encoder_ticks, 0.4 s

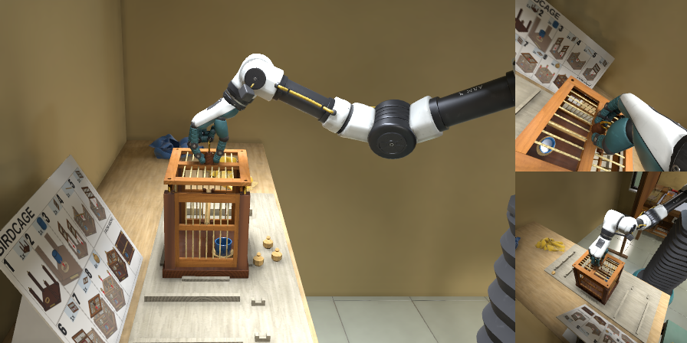R joints 45 37 64 28 -76 -2, 575 -557 263, -2 0 -100, 97 -26 -2, 15, tips 14 30 125, 22 60 125, 5 59 125, -10 40 66, -21 39 60. Torso joints 446. Base. Camera 743 490 621, -25 -91 -34, -97 25 5
2555,2474,2777,2372,1179,2026,15,14,30,125,22,60,125,5,59,125,-10,40,66,-21,39,60,446,0,0,2048

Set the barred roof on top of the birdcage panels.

2550,2474,2776,2377,1188,2027,0,16,40,122,21,52,122,5,56,124,-10,40,66,-21,39,60,446,0,0,2048
